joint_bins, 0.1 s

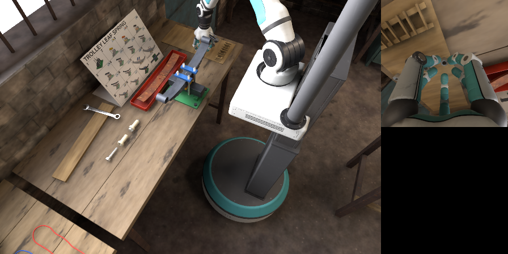R joints 34 49 101 0 30 -48, 500 -293 898, 0 0 -100, 97 24 0, 34, tips 0 -25 147, 23 -8 146, 15 20 146, -15 20 146, -23 -8 146. Torso joints 811. Base. Camera 34 795 1923, 24 -47 -85, -89 -45 0

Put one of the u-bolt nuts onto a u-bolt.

128 131 127 128 127 128 56 128 128 128 128 128 128 128 128 128 128 128 128 128 128 128 128 128 128 128
